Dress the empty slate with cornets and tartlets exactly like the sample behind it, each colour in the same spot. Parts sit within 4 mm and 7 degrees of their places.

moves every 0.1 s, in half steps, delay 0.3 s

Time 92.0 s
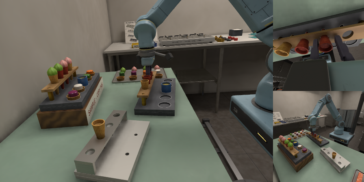C522 R506564442500600499520501598040e569462439

R499452494
R493454479
R482462451
R471474423500500500500
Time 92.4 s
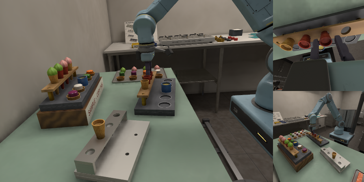C522 R506558441500600499520501598040e571460438

R465482408
R463488400500502500500e471508464
R463496400e465514465
R463500400500502500500e462516462
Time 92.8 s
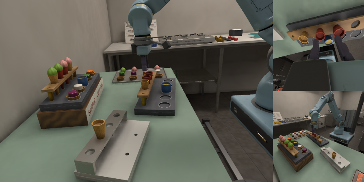C522 R501550429500600499521501598040e571457432

R461500396500502500500e459520456
R462502400500504500500e458522455
R464504402e458524453
R463506400e457528451
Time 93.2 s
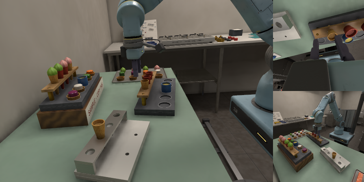C522 R492549406500600499522500598040e564460424

R463508400500502500500e457532449
R463508398e456538445
R463508400500502502500
R464510402500502502500
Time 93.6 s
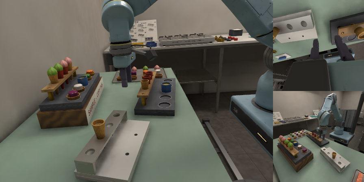C522 R484550384500600500524500597040e554465413

R463512398500502500500
R465514406
R471512423
R478510442
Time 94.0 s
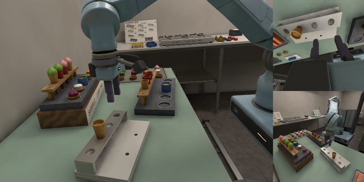C522 R474552359500600500526500597040e543477396

R484508461
R493504479
hold
hold
